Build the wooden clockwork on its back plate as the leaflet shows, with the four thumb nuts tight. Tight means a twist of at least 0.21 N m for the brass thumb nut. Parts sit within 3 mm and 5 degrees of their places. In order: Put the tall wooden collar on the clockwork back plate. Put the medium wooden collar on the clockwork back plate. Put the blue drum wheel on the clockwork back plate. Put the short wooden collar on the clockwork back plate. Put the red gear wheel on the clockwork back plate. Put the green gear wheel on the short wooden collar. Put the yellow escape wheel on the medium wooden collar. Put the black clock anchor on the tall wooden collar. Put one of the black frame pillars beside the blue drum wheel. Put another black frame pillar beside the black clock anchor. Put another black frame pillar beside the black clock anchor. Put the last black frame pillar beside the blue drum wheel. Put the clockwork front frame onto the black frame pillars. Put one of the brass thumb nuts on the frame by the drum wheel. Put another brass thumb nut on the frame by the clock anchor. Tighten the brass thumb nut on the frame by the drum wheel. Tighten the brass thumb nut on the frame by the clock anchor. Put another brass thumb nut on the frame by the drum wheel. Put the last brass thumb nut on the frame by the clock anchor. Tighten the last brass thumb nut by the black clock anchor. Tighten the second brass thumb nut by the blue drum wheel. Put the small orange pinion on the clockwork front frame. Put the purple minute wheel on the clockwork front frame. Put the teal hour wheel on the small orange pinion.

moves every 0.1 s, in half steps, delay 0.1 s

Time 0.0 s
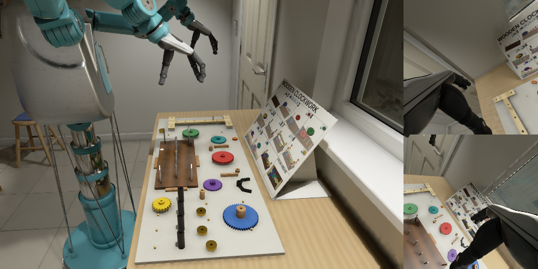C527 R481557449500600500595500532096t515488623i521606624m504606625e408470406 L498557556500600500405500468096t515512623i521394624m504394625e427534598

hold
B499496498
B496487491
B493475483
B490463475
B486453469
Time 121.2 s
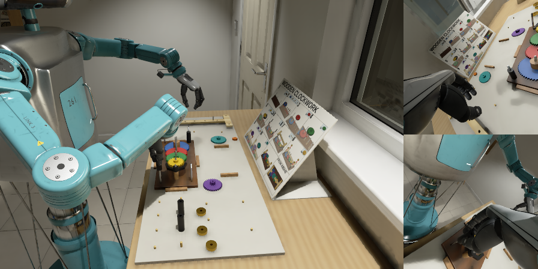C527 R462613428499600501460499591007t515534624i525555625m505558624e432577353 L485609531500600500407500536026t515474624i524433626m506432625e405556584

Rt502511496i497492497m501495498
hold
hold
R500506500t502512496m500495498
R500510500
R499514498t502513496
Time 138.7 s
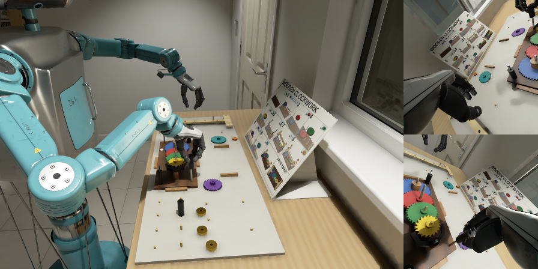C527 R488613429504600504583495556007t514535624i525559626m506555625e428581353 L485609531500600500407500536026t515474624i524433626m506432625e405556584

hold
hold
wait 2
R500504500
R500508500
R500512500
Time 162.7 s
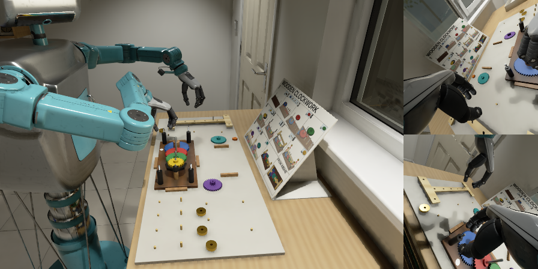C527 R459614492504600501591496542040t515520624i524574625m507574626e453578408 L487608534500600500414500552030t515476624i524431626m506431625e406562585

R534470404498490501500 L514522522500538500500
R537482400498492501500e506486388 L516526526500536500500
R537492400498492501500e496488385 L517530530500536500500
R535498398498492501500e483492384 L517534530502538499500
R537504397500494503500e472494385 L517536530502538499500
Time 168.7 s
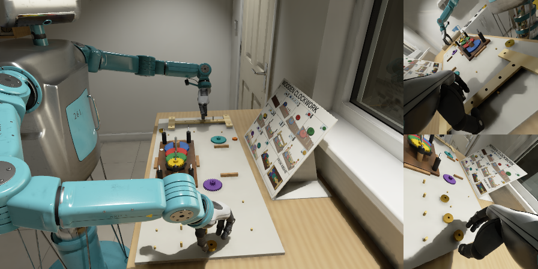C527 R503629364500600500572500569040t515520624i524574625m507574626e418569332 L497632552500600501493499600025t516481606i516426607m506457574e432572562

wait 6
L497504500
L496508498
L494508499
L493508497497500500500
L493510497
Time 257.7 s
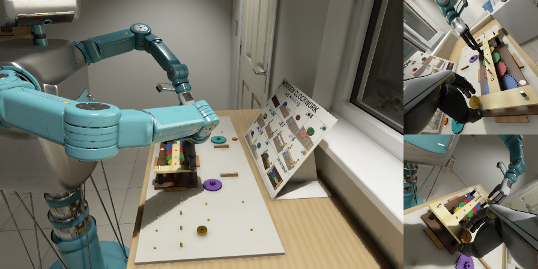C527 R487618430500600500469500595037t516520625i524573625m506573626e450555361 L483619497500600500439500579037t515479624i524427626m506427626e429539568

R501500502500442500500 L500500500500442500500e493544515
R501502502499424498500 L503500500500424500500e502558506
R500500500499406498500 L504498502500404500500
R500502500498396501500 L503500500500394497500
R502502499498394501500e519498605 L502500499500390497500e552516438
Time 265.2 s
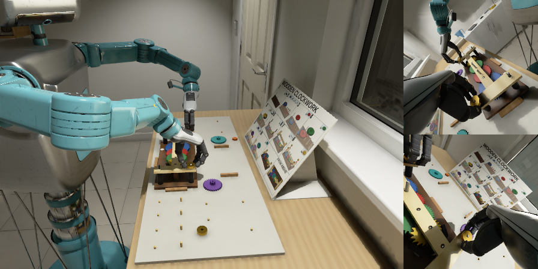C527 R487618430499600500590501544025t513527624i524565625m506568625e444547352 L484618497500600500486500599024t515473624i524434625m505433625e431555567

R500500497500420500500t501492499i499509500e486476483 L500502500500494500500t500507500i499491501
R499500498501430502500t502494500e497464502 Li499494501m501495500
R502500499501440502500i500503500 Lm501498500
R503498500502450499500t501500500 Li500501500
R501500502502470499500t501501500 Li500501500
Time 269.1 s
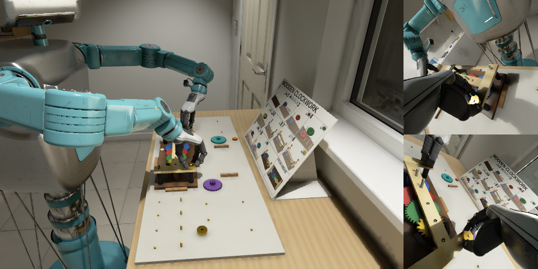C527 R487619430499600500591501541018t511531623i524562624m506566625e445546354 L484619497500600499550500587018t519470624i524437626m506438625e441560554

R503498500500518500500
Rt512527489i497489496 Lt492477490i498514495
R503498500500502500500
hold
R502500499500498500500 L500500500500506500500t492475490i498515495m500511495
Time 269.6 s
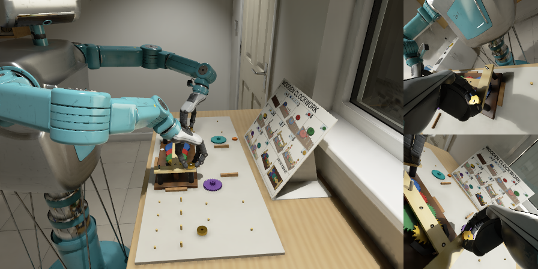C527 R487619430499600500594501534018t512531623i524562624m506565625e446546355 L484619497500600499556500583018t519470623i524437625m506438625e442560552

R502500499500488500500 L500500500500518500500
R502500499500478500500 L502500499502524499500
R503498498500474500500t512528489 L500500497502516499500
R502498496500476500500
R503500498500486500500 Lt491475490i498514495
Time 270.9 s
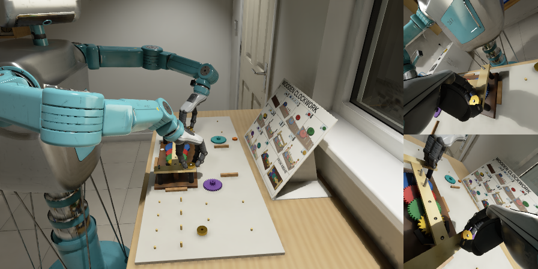C527 R487619430499600499585501552022t517528624i524564625m506566625e444545352 L484619497501600500565500576021t520472624i524436625m505437625e443560549

Rt501498500i500502500m500502500 Lt498502500i500498500m500498500
Rt500493500i500508500m500507500 Lt498506500i499493500m500493500
Rt499492500i499509500m500506500 Lt497507500i499493500m501492500
Rt498495500i499506501 Lt497505500i500495500
Ri500501501
hold
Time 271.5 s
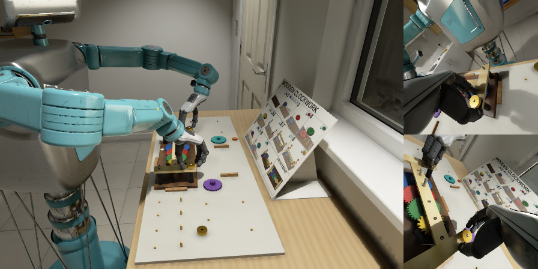C527 R487619429499600499586501552037t516521624i524574625m506572625e444545352 L484619497501600500565500576036t516479624i524428626m506428625e443560549

hold
hold
hold
R500490500t500499500i500501500m500502500 L500490500t500501501i500498500m500498501e502488499
R500478497 L498478501
R502470482500504500500 L495466506500496500500t500501500m500499500
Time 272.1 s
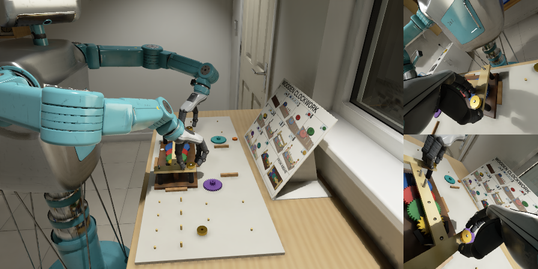C527 R487617429499600499585501552039t515520624i524574626m506574625e443544352 L484617497501600500565500576040t515481625i524426626m506426626e443558549

R505472462500508500500e476482470 L489462513500488500500
R512488435500512500500e465490458 L479474522500480500500e473484549
R516506412500516500500e454504449 L467490533501472502500e459488564
R514516403500516500500e452512446 L457504543498466501500e445494574
R514524403500514500500e449518450 L450516551498466501500
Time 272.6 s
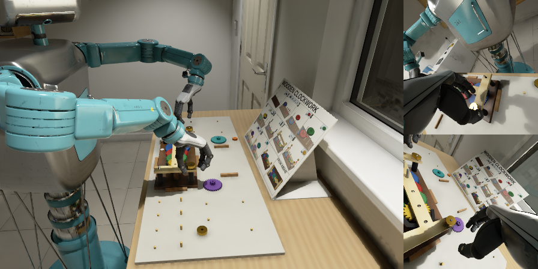C527 R490614413500600500590500543040t515520624i524574626m506575625e436542343 L478611503501600501551499586040t515481624i524426626m506426625e438555559

R517526407500512500500e452516458 L448522557498468501500
R516530405500512500500e454516464 L443530558500468500500
R514532406500512500500 L443534558500466500500
R515534411500514500500 L445536557498466501500
R514534423500514500500e472526481 L450540553500468503500
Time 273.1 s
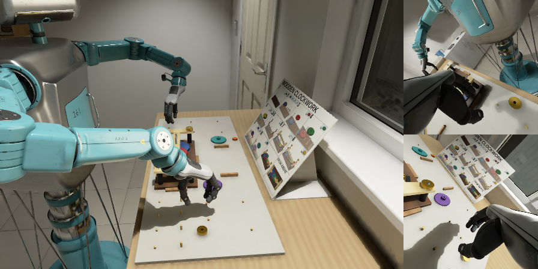C527 R493622388500600501595500532040t515520624i524574626m506575625e423547333 L464619518501600500522500598040t515481624i524426626m506426625e418555579

R511530440499512498500 L457536546501468502500
R505524459497508500500 L466530534500472500500
R503518476 L476524525500478500500
R501512492500502500500 L484522516500486500500
L493518510500492500500
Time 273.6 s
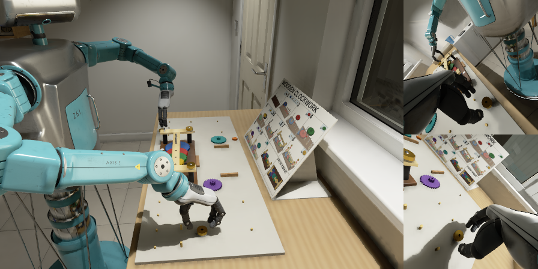C527 R495629376500600500597500525040t515520624i524574626m506575625e418551330 L454627528500600500496500600040t515481624i524426626m506426625e400558588

L496510505
L497504502500498500500
R500500500 L500500500
hold
hold
hold
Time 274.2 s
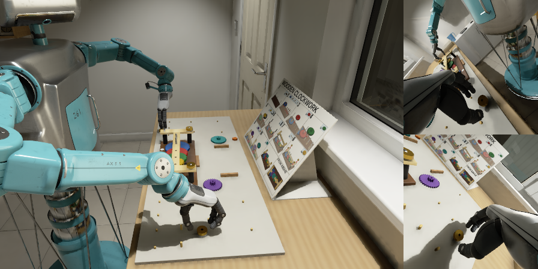C527 R495629376500600500597500524040t515520624i524574626m506575625e418552330 L453629529500600500493500600040t515481624i524426626m506426625e398558589

L496504498
L489512495
L487520495
L489522495
L493522497
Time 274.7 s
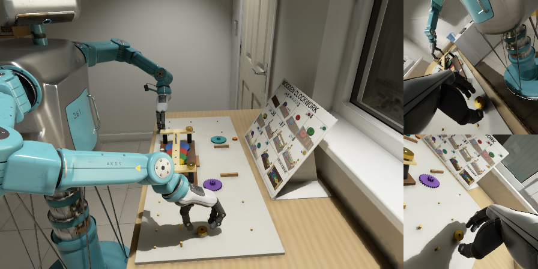C527 R495629376500600500597500524040t515520624i524574626m506575625e418552330 L451632529500600500493500600040t515481624i524426626m506426625e397559589

L497520500
L500514500
L500508500
hold
hold
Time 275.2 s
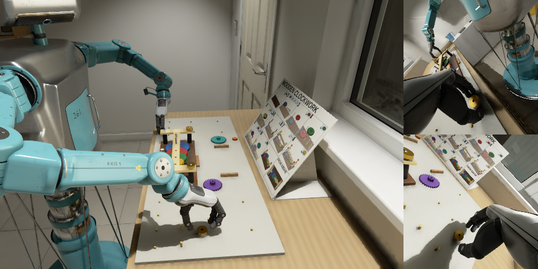C527 R495629376500600500597500524040t515520624i524574626m506575625e418552330 L451636528500600500493500600040t515481624i524426626m506426625e398560588

hold
Lt500495500i500506500m500505500
hold
Li500506500m500505500
Lt500496500i500506500m500505500
Li500506500m500505500
Lt500497500i500506500m500505500
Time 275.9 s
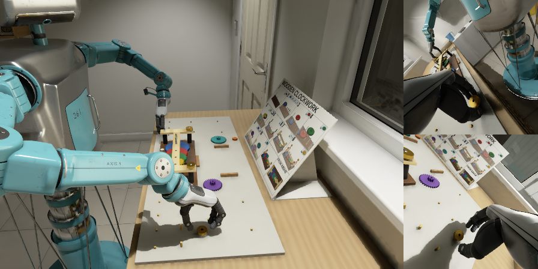C527 R495629376500600500597500524040t515520624i524574626m506575625e418552330 L451636528500600500493500600027t515475624i524434626m506433625e398560588

Lt500496500i500506500m500505500
Lt500501500i500501499m500505500
Lt500499500i499503499m500501500
Lt500493499i499505499m500502499
Lt501486497i499507499m500504498
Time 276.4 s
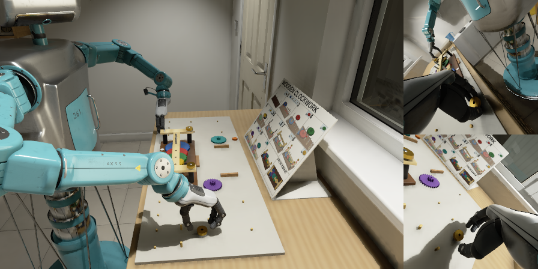C527 R495629376500600500597500524040t515520624i524574626m506575625e418552330 L451636528500600500493500600023t515476625i524438625m506438626e398560588

Lt501487497
Lt501487497i499508498m500506498
Lt501487497
hold
Lt501486497
hold
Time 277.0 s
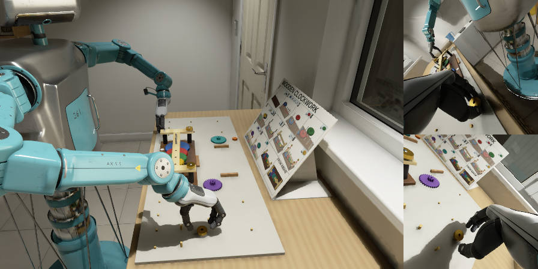C527 R495629376500600500597500524040t515520624i524574626m506575625e418552330 L451636528500600500493500600019t515473625i525439626m507438625e398560588

hold
Lt502485496i498508497
Lm499506497
L500498500
L500490500m500507497
L502478499t502484496
L500468497
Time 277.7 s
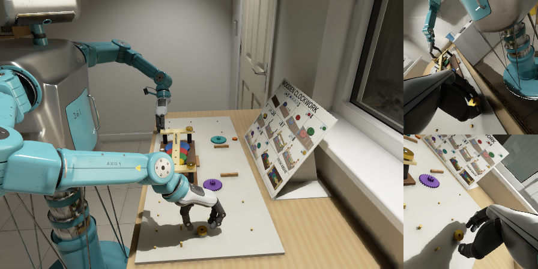C527 R495629376500600500597500524040t515520624i524574626m506575625e418552330 L451635528500600500493500600019t516473625i525439626m506439625e397560588

L501454492500496500500t501483495i498509497
L506438478500490500500
L510432456500484503500
L517436434500480503500e531478492
L524448416500478500500
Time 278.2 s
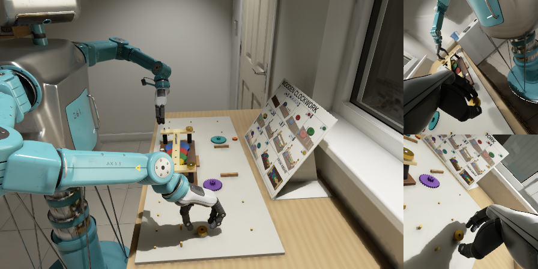C527 R495629376500600500597500524040t515520624i524574626m506575625e418552330 L452620521499600500484500599019t516473624i525439626m507438625e399555588

L527460407500476500500
L522476410500476500500
L518488423499476498500
L514500443497480500500
L507508468497488500500
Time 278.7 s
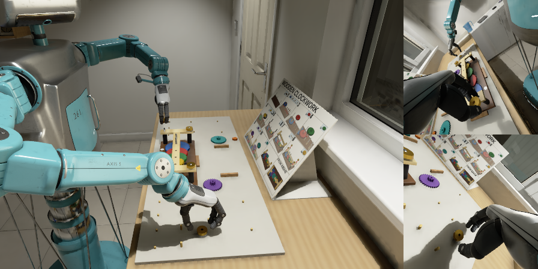C527 R496629376500600500597500524040t515520624i524574626m506575625e418552330 L458612500500600501466499594019t516473624i525439626m507438625e412553582

L502510486499494498500
hold
hold
L500500500
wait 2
R501502502
R501504504
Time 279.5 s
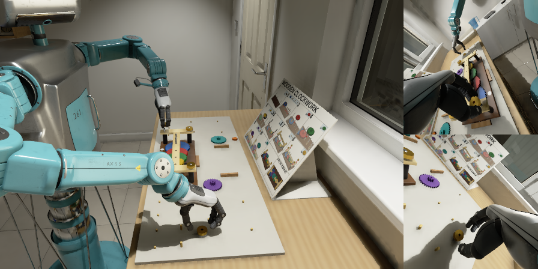C527 R495629376500600500597500524040t515520624i524574626m506575625e418552330 L459614496500600500460500592019t516473624i525439626m507438625e416554580

R502506506
R500506507
R500508507 L502500499
R500508507 L502502496
R501510504 L502506496
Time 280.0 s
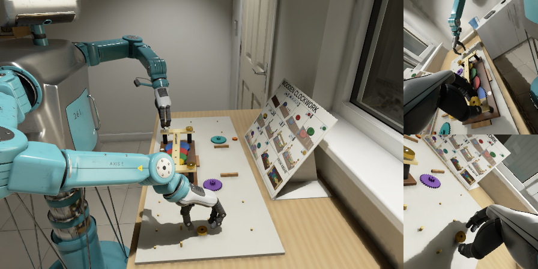C527 R496631377500600500597500524040t515520624i524574626m506575625e420552330 L459614496500600500460500592019t516473624i525439626m507438625e416554580

R502510503 L500508497
R502508503 L500510500
R500508503 L498508501
R498510501 L500506500
R500510500 L500508500
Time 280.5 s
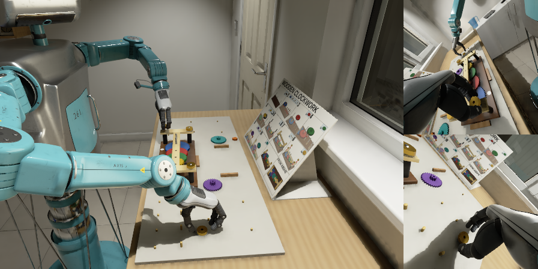C527 R496633378500600500597500524040t515520624i524574626m506575625e421553331 L459616495500600500460500592019t516473624i525439626m507438625e417555580

R503510500 L500508500
R500510500 L500508500
R500508500 L500508500
L500508500
hold
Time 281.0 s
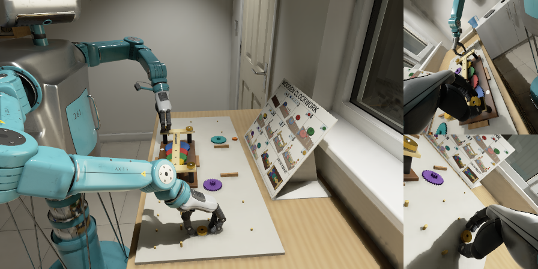C527 R496636378500600500597500524040t515520624i524574626m506575625e422554332 L459618495500600500460500592019t516473624i525439626m507438625e417555580

L500500500
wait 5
Rt500501501i500497500m500498500
Rt500505501i500494500m500495500
Rt500505500i500494500m500495500 L503500500
Rt500506500i500493500m500495500
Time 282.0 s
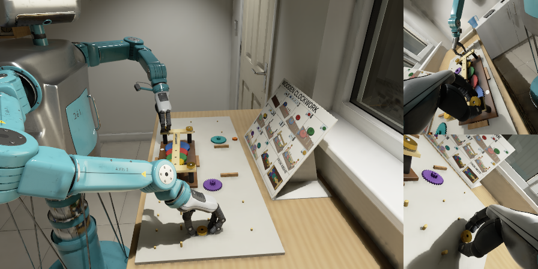C527 R496636378500600500597500524033t515522625i524570626m506571625e422554332 L459618495500600500460500592019t516473624i525439626m507438625e417556580

Rt500506500i500493500m500495500
Ri500493500m500495500
Rt500501500m500495500
Ri499499499m500495500
Rm500495500
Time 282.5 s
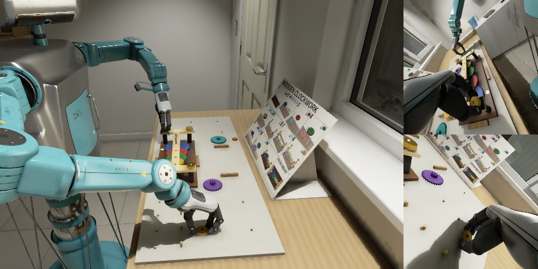C527 R496636378500600500597500524023t515526625i525563626m506564626e422554332 L459618495500600500460500592019t516473624i525439626m507438625e417556580

Rt500503499i499497499m500499499 Lt502483495
Rt500509498i499494499m500498499
Rt501515496i499491498m500496497
Rt501519495i499490497m500493497
Rt502518495
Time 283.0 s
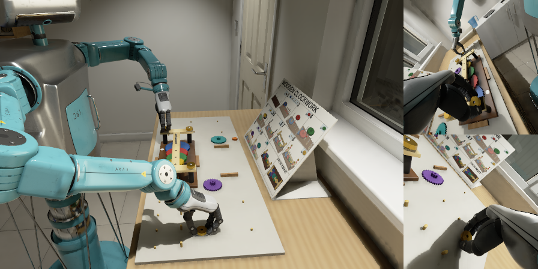C527 R496636378500600500597500524020t515527625i524562626m506562625e422554332 L459618495500600500460500592019t516473624i525439626m507438625e417556580

Ri498490497
hold
hold
hold
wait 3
R500496500
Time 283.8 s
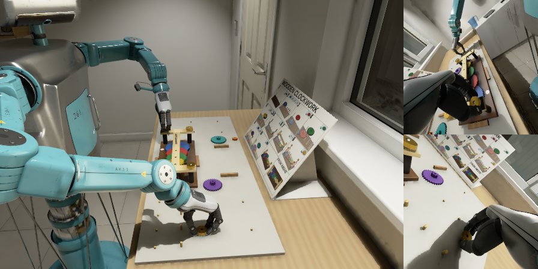C527 R496636378500600500597500524019t514528624i524562626m507562625e422554332 L459618495500600500460500592019t516473624i525439626m507438625e417556580

R500488500
R500476500
R500466503500498500500
R490458514500490500500
R481456528500480500500
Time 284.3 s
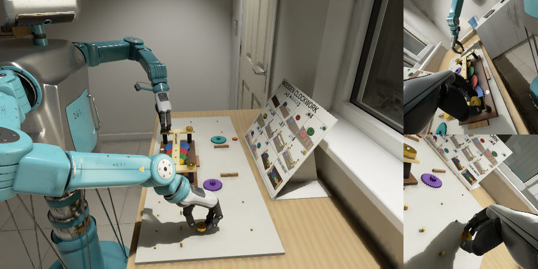C527 R496631378500600500597500525019t514528624i524562626m507562625e420553331 L459618495500600500460500592019t516473624i525439626m507438625e417556580

R471456543500472500500
R462458557500468500500
R453464568501466502500
R449468576501466502500e509480506
R447470580500466500500e513482508
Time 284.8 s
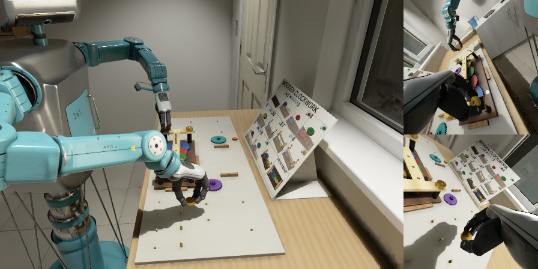C527 R487620391500600500588500548019t515528624i524562626m507562625e418550329 L459618495500600500460500592019t516473624i525439626m507438625e417556580

R443474582498466501500e522486514
R443482582500466503500
R445484581501466502500
R447486577501466502500
R451492569501464502500
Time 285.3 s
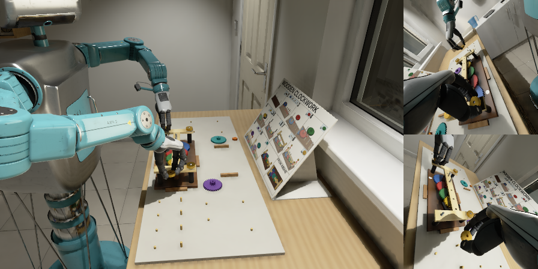C527 R471613416500600500565500576019t515528624i524562626m507562625e426545335 L459618495500600500460500592019t516473624i525439626m507438625e417556580

R464498556500468500500
R475502537500474500500t504517496
R483506524503482500500
R488508518503488500500
R493506510
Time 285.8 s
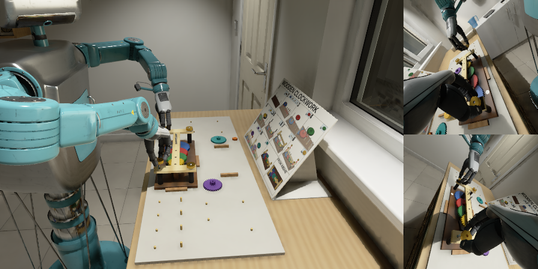C527 R463613427500600500546500589019t516528625i524563626m507562625e431544339 L459618495500600500460500592019t516473624i525439626m507438625e417556580

Re502492503
Rt501517495i498489497m499494498
hold
R502502499
hold
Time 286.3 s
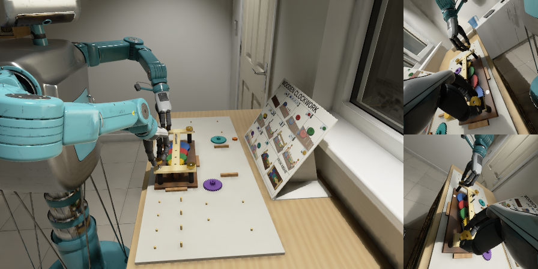C527 R462613428500600500544500590019t516528625i524563626m506561625e432543340 L459618495500600500460500592019t516473624i525439626m507438625e417556580

Lt501482495m499506498
hold
hold
R503502500
R504504502t500517495m500495498
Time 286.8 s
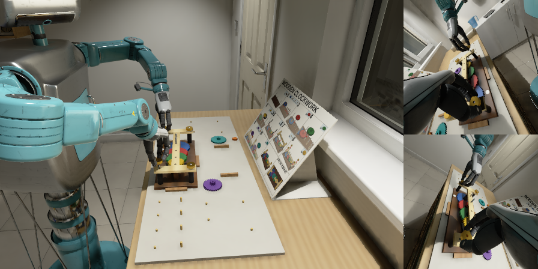C527 R463613428500600500544500590019t516528625i524563626m506561625e432544340 L459618495500600500460500592019t516473624i525439626m506439625e417556580

R504506502
R503508500
R500508500
R500508500
R500506500
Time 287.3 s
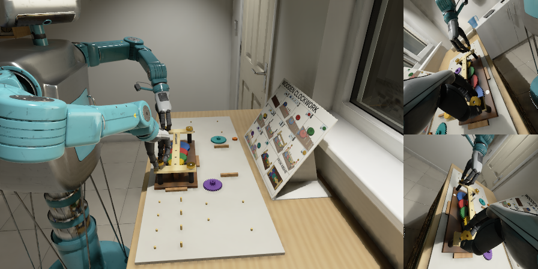C527 R463615428500600500544500590019t515528625i524563626m506562625e433545340 L459618495500600500460500592019t516473624i525439626m506439625e417556580

R500500500 L500500500
hold
hold
hold
hold
